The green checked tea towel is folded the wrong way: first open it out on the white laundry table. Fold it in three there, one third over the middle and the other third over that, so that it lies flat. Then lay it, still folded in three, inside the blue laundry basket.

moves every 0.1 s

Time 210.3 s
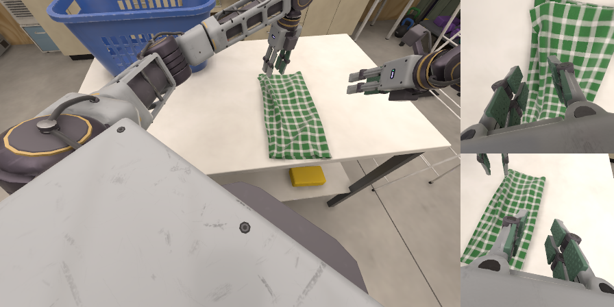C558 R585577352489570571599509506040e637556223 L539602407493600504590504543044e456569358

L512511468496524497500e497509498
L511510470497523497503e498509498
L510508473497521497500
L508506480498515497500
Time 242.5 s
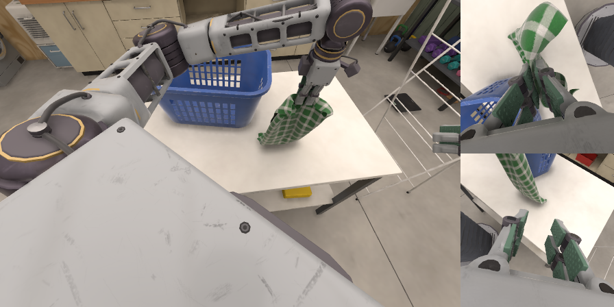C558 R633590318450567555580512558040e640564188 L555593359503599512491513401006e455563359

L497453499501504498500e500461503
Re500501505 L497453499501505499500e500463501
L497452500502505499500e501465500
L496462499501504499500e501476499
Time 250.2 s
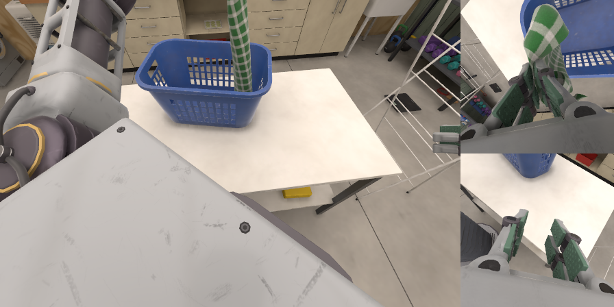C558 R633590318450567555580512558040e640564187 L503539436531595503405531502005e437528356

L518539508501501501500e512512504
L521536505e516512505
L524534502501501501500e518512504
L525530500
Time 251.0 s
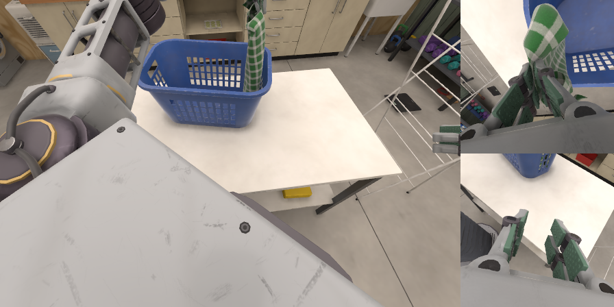C558 R633590318450567555580512558040e640564187 L524566440529596504404529503005e448537359

L522515496
L517511497
L509505497
hold
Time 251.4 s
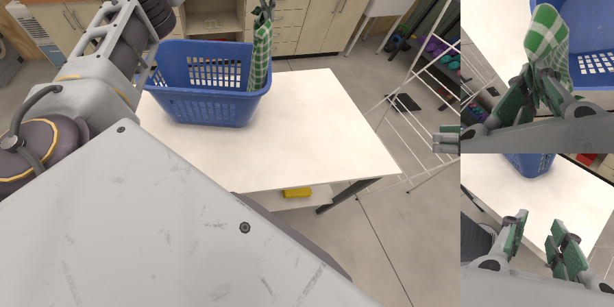C558 R632591318450567555580512558040e640564187 L532572439528596504404528503005e453539359

L498498498
hold
hold
hold
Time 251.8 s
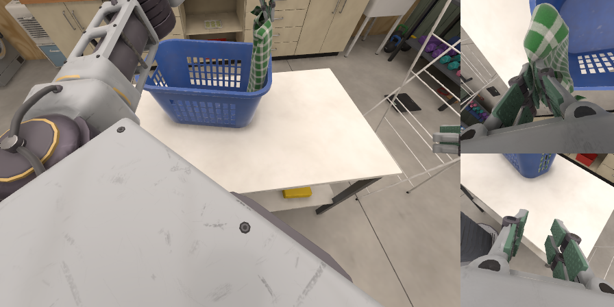C558 R633590318450567555580512558040e640564187 L532572439528596504404528503005e453539359

L500498498
L501498497
L500498497
L499498497500501500500
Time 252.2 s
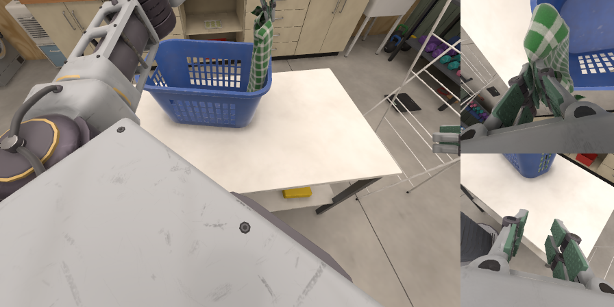C558 R632591318450567555580512558040e640564187 L532572439528596504404528503005e453539359

hold
hold
hold
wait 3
L489502499500500501500
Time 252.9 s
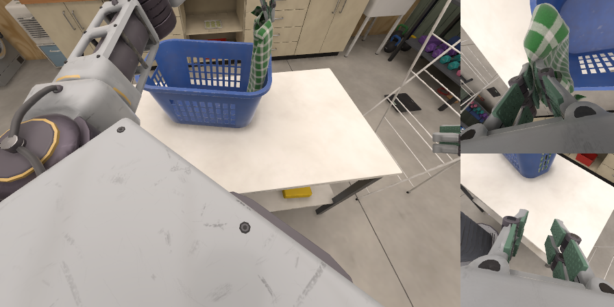C558 R633591318450567555580512558040e640564187 L532572439528596504404528504005e453539359

L479507500500500502500
L469511502499500503500
L466512502499500503500
L465513502499500504500
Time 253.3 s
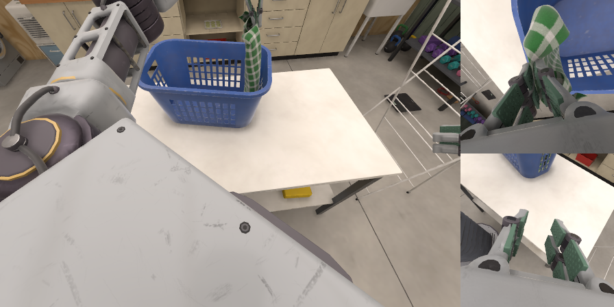C558 R633590318450567555580512558040e640564187 L520577440524597503403524503005e445541359

L467514501499500504500
L470516501499500503500
L472518501499500503500
L475519500500501503500
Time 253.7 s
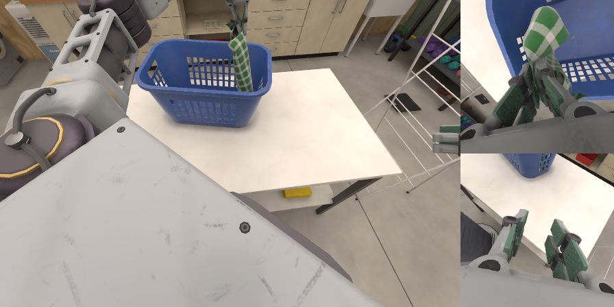C558 R633590318450567555580512558040e640564187 L508584441520598502402520502005e437544359

L477520500500501503500
L481522499500500503500
L485523499e497505500
L487525499500500502500
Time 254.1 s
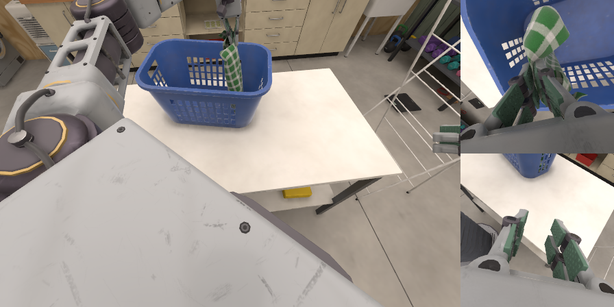C558 R633590318450567555580512558040e640564187 L500595441516599502401516502005e432547358

L487524499500500502500
L485525499500500503500
L481525500501500503500
L477524500501499504500
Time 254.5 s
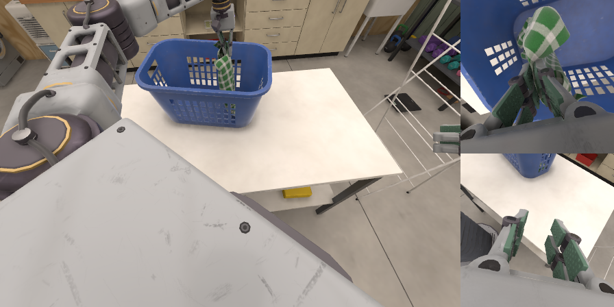C558 R633590318450567555580512558040e640564187 L494606442513599502401513502005e428551357

L473523500501499504500
L472522500500499504500
L472522500500500504500
L472523501501499504500
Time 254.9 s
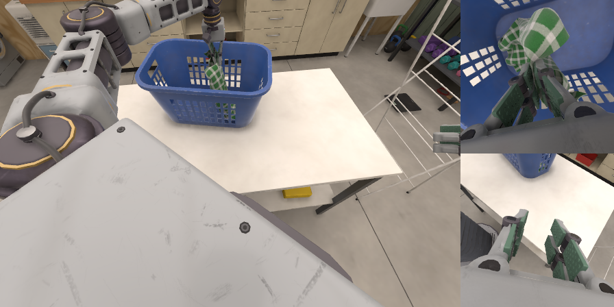C558 R633590318450567555580512558040e640564187 L482616442507600503400507501005e424554356

L472523501501499504500
L472522500501499504500
L473521500501500504500e497503499
L472522500501499504500
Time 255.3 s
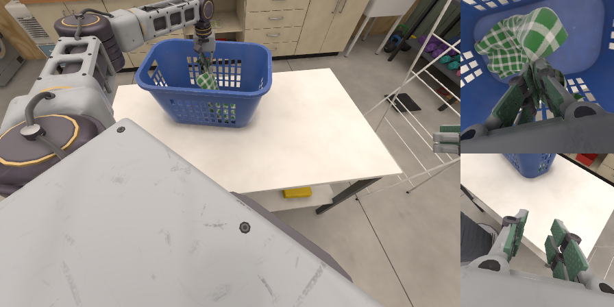C558 R633590318450567555580512558040e640564187 L471626443501600504400501500005e419556354

L472522501501499504500
L472523501501499504500
L472523501501499504500
L472522501501499504500
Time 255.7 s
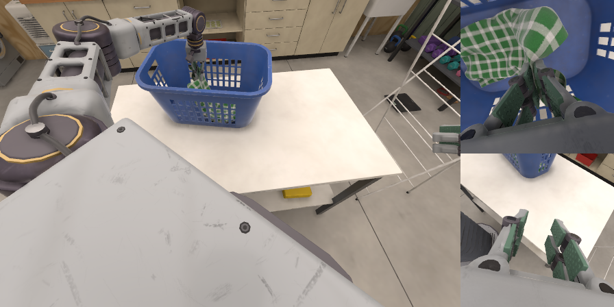C558 R633590318450567555580512558040e640564188 L459637444496600505400496498005e417558353

L472522500501500504500
L473521500501500504500
L472522500501499504500
L473522501501499504500
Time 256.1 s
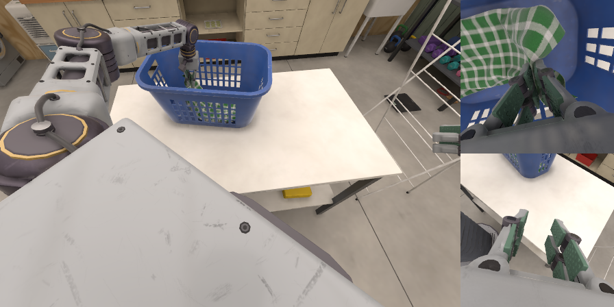C558 R633590318450567555580512558040e640564188 L448647445491599505400491497005e415561352

L472522501501499504500
L473522500501499504500
L473522500501499504500
L473522500501499504500
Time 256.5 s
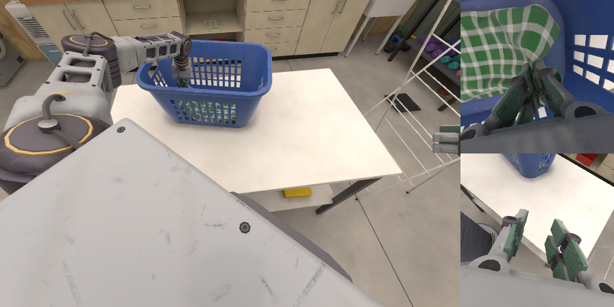C558 R633590318450567555580512558040e640564188 L436657446485599506401486496005e416565351

L473521501501499504500
L474519501501500504500
L477517500501500503500e511508503
L483513499501500502500
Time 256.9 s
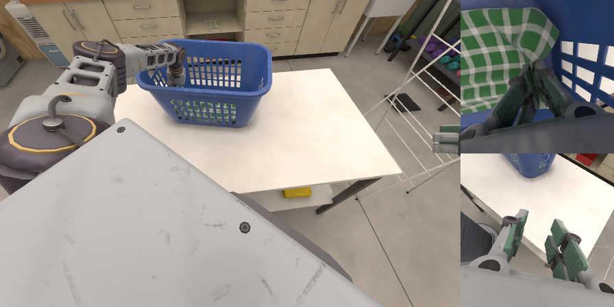C558 R633590318450567555580512558040e640564188 L427665446481598506402482495005e418569351

L488507500501499502500
L494502499
hold
hold
hold
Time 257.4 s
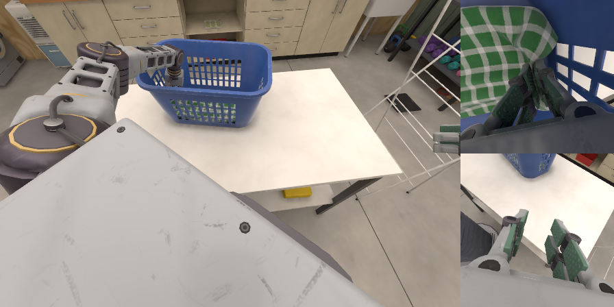C558 R633590318450567555580512558040e640564188 L424668447480598507402480494005e419570352

hold
hold
L501497498
hold
L501497498
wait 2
L501504498
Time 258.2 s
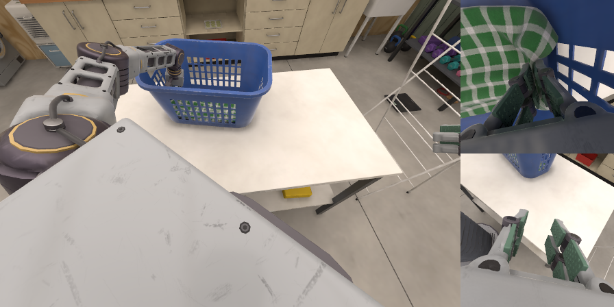C558 R633590318450567555580512558040e640564188 L424668447480598507402480494005e419570352

L501510498
L501514497
L501512498501500499500
L501512498
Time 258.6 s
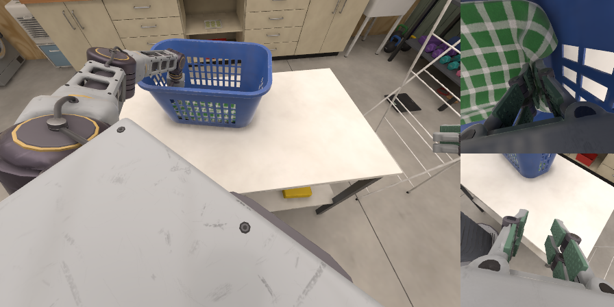C558 R633590318450567555580512558040e640564188 L424674447480598507402481494005e422573352

L500511498501501499520
L500506497
L501501497500500500500
hold
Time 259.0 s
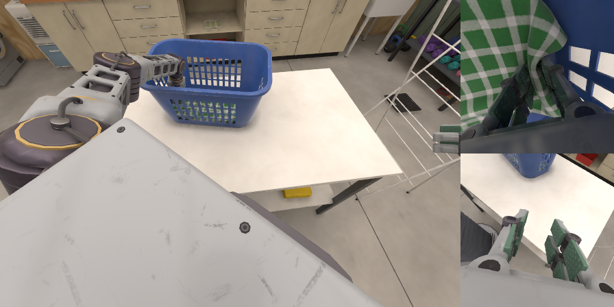C558 R633590318450567555580512558040e640564188 L425677447481598507402482495025e424576352

hold
hold
L500487499
L501476499
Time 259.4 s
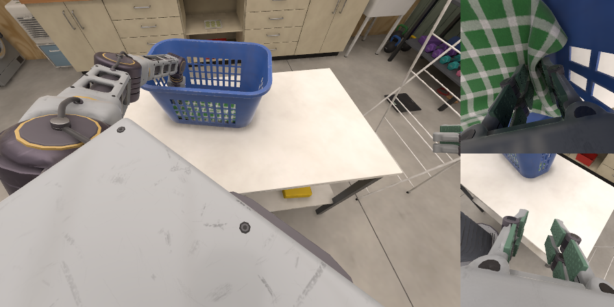C558 R633590318450567555580512558040e640564188 L425676447481598507402482495025e424575352

L502468498501500500503
L503466497500500500506
L506462498500500499500
L511459499500500498506
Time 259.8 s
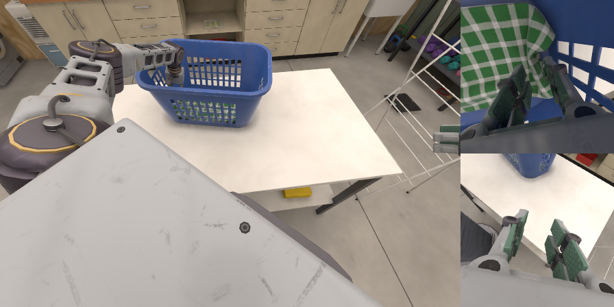C558 R633590318450567555580512558040e640564188 L426663447482598508402482495031e415567351

L517456499501500496500e490481499
L523453499501501495506
L524452499501501495500
L525452499501501495505
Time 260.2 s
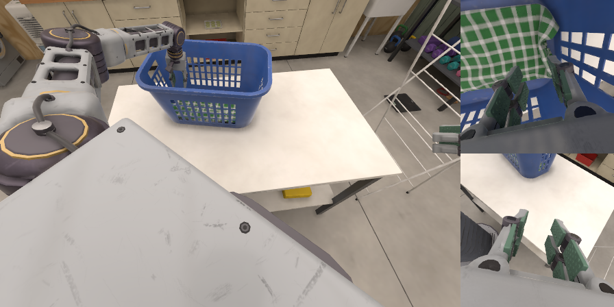C558 R633591318450567555580512558040e640564188 L433647447487599509401487496044e409560349

L524452499501501495500
L525453499501501495506
L525453499501501495500
L525452500501501495506
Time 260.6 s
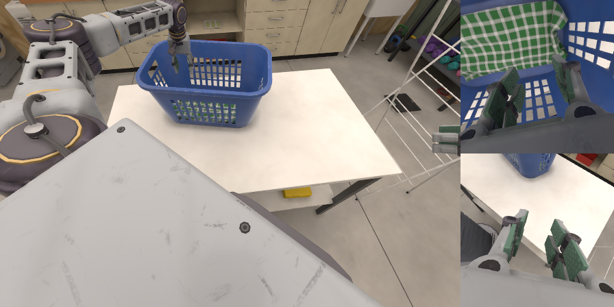C558 R633591318450567555580512558040e640564188 L445625448495599512400495497055e407555348

L524452500501501496500e507488504
L524453499501501496504
L522458499501501496500
L519464499500501496500
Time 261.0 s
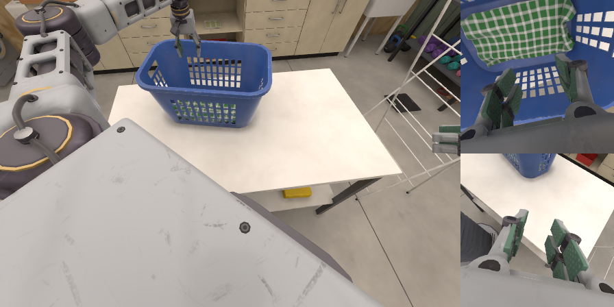C558 R633591318450567555580512558040e640564188 L454607448501599513400501499066e408551349

L514473499500500497500
L509481499501500498500
L504490498
L501495498
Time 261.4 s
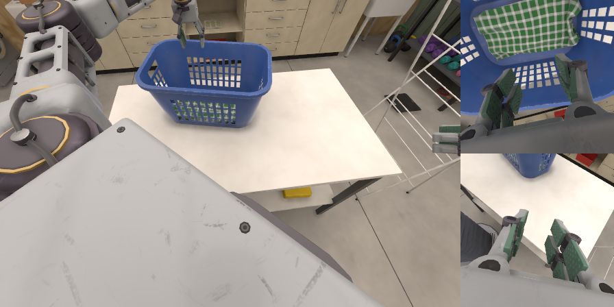C558 R633591318450567555580512558040e640564188 L458599448504599514400505499066e409549350

hold
hold
hold
L504506497499500500500
L508516496499500500494
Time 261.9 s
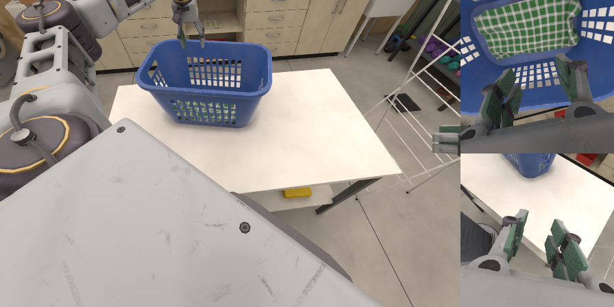C558 R633591318450567555580512558040e640564188 L459600448505599514400505499066e410550350

L512528495499500499500
L514535494499500499491
L517540493498500499500e512509505
L519543493498501499495e516510507
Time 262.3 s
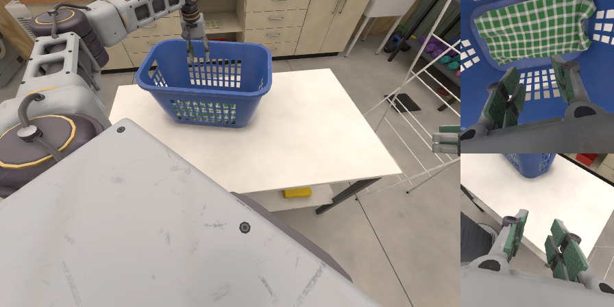C558 R633591318450567555580512558040e640564188 L465614446506599511400506499054e412553351

L519543493498501499500e518512508
L519542493498500499495
L519544493498500499500
L519542493499500499494
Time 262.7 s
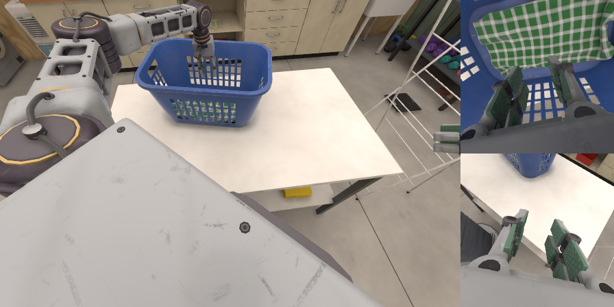C558 R633590318450567555580512558040e640564188 L473633445507599508400507499043e418558353

L518543493499500499500
L519544492498500499495
L518543493498500499500
L519542493498500499496e532519504
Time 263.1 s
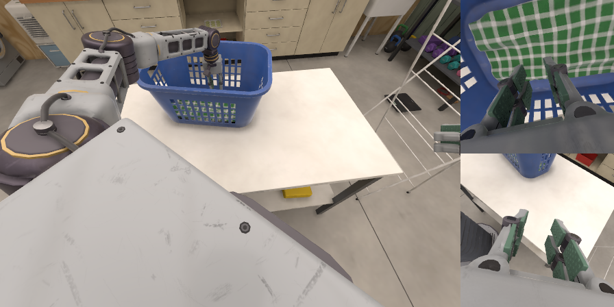C558 R633590318450567555580512558040e640564188 L481652442508600505400508499031e427566355

L517538494
L515532494499500499500
L510524495
L506515496
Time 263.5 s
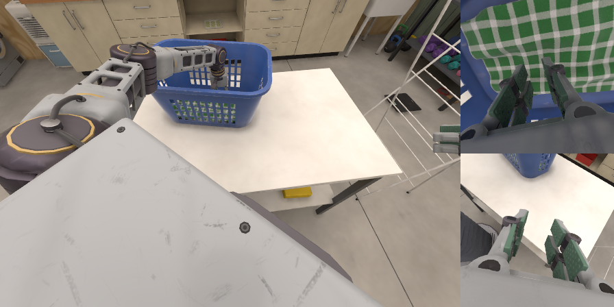C558 R633590318450567555580512558040e640564187 L487667441509600502400509499027e436573356

L503506498
L500500498500500500497
L500497498
L500497498500500500497
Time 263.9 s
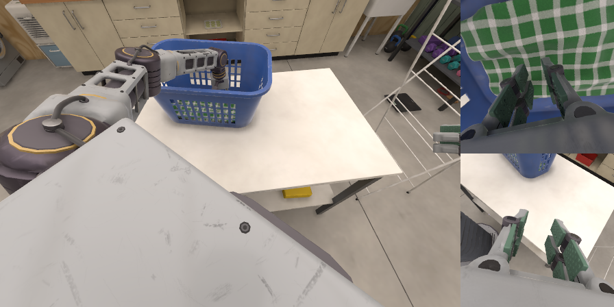C558 R633590318450567555580512558040e640564187 L488669441509600502400509499024e438574356

hold
hold
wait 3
L499498499
L498498499
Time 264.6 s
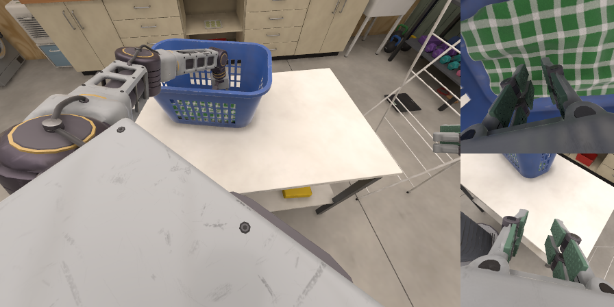C558 R633590318450567555580512558040e640564187 L488669441509600502400509499024e438574356

hold
hold
hold
L500507498
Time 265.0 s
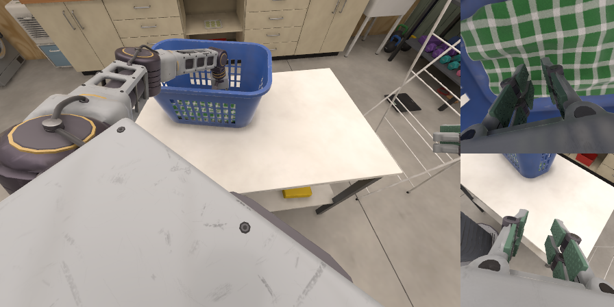C558 R633590318450567555580512558040e640564187 L488669441509600502400509499024e438574356

L500517498
L500521497
L500518498
L499510499501500500500
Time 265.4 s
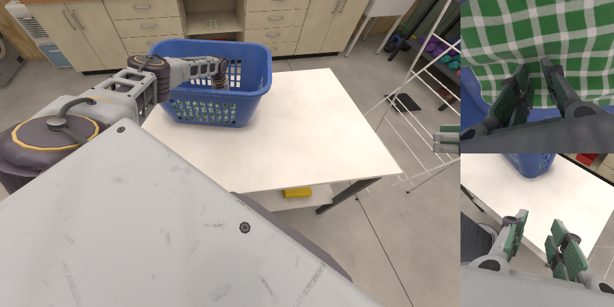C558 R633590318450567555580512558040e640564187 L488678441509600502400509499024e443579355

hold
hold
hold
hold
L500499498
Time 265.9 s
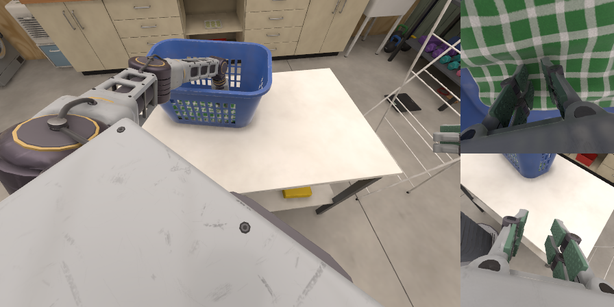C558 R633590318450567555580512558040e640564188 L488678441509600503400509499024e443579355

L500501498
L500502498
L499502498
hold
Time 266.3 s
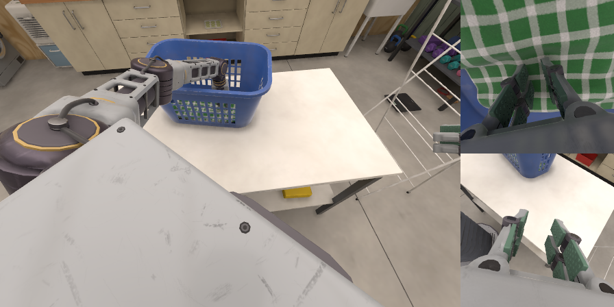C558 R633590318450567555580512558040e640564187 L488679441509600503400509499024e444580354

L500500497
hold
L500499498
L503499498
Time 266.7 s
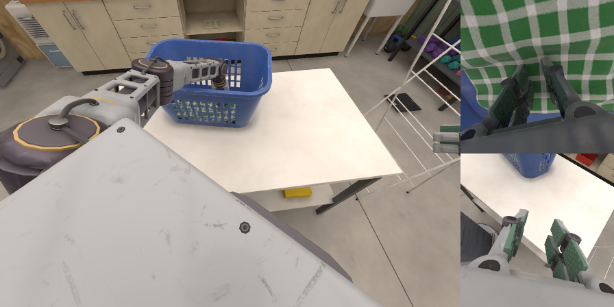C558 R633590318450567555580512558040e640564188 L488680441509600503400509499024e445581354

L506499497
L507499497
L507499497
L508498497
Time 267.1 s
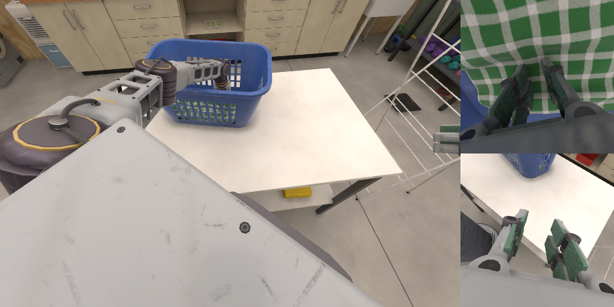C558 R633590318450567555580512558040e640564188 L490680441509600503400509499024e447581354

L508499497
L508499497
L507498497
hold
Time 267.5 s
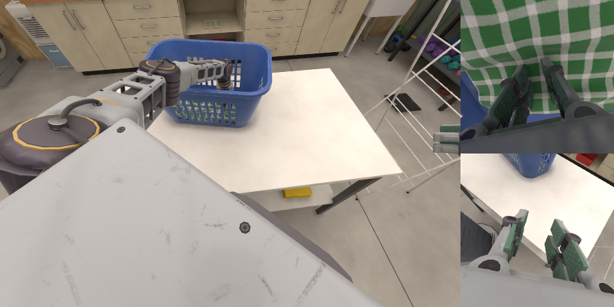C558 R633590318450567555580512558040e640564188 L494680440509600503400509499024e449581354

hold
hold
L499486498
L499473498500500500505
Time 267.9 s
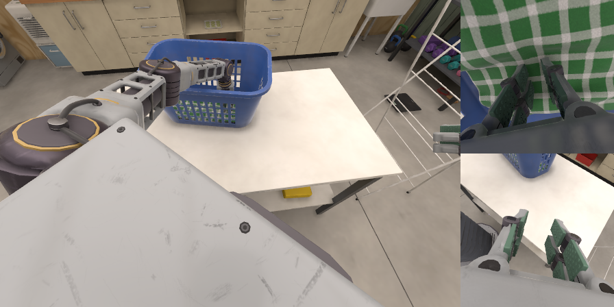C558 R633590318450567555580512558040e640564187 L494679440509600502400509499024e448581354

L495460500501500500500
L491455500501500500514
L483449502501500500500
L477447504501500500511e474475502
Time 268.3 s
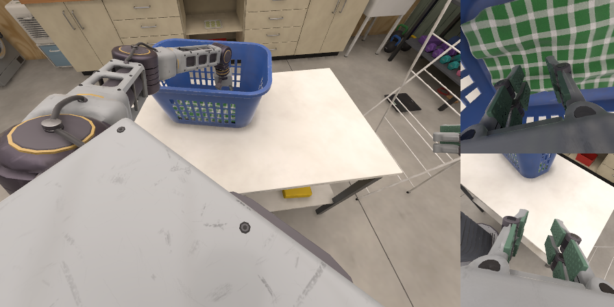C558 R633590318450567555580512558040e640564187 L491662440509600504400509499038e435572356

L473446505502500501500
L473446506502500501513
L473446506502500501500
L472446506502500501513
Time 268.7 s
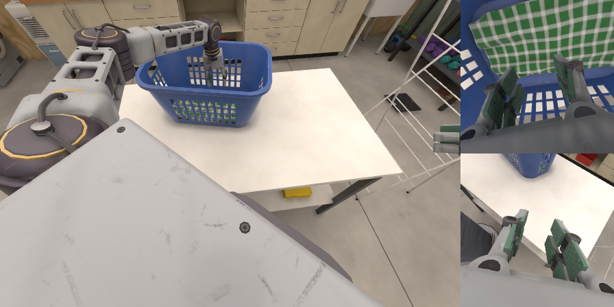C558 R633590318450567555580512558040e640564188 L480640443507599508400508499059e422562354

L472446505502500501500
L473445505502500501512
L474447505502500501500e489484496
L473447505502500501509e490483496
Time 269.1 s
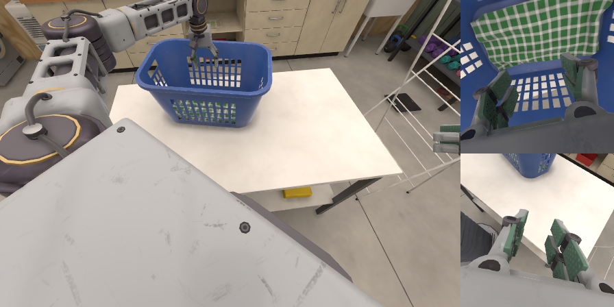C558 R633590318450567555580512558040e640564188 L468618446506599511400506500079e413555352

L476452504502500501500
L480460504502500501503
L486470503
L490479501
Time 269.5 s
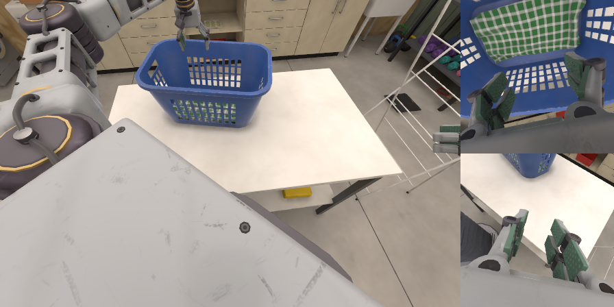C558 R633590318450567555580512558040e640564188 L460602448505599514400506500089e410550350

L495488500
L499495499
hold
hold
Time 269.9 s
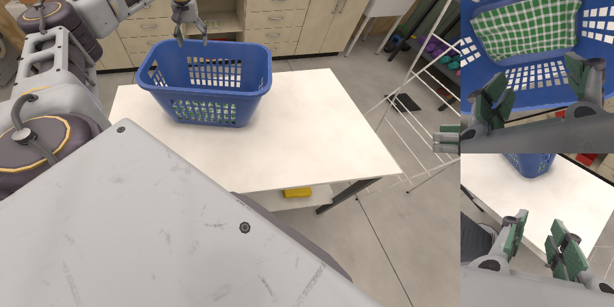C558 R633590318450567555580512558040e640564188 L459599448505599513400505500089e410550350

hold
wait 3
L501499498
hold
hold
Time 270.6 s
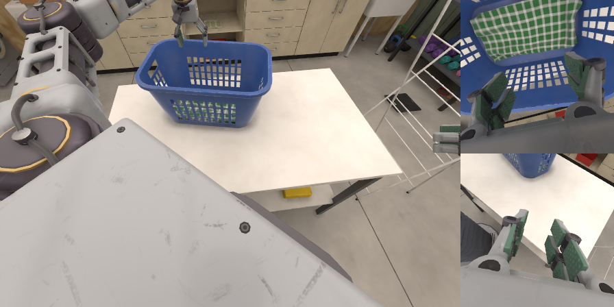C558 R633590318450567555580512558040e640564188 L459599448505599513400505500089e410550350

hold
R500499498500500500524 L503496490501499500500
R500499498500500500540 L506495481501498500504
R500498498500500500540 L511493471501496500500
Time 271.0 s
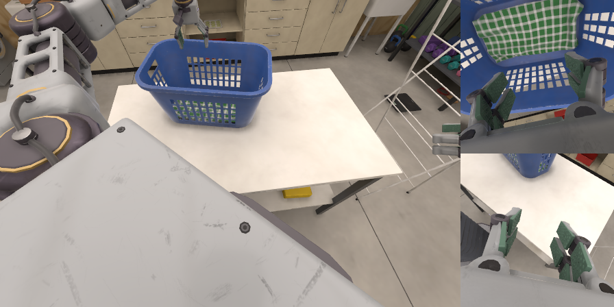C558 R633590318450567555580512558070e640564187 L460599443505599515400505498093e407550348

R500498498500500500540 L515492463500495500505
R500498498500500500532 L519491455500494500500
L520491450500494499503
L522490448501493499500
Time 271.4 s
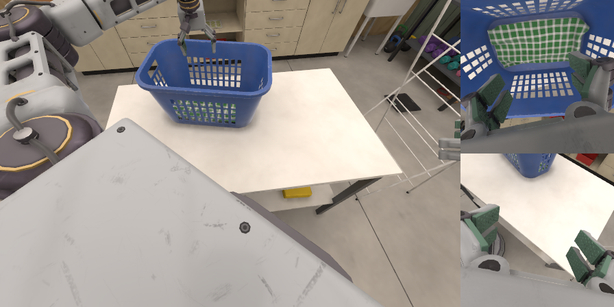C558 R633590318450567555580512558111e640564188 L468596426504599516401506489099e398550343

L522490447501493499500
L522490448500493499503
L521491447500493499506
L522490448500493499500
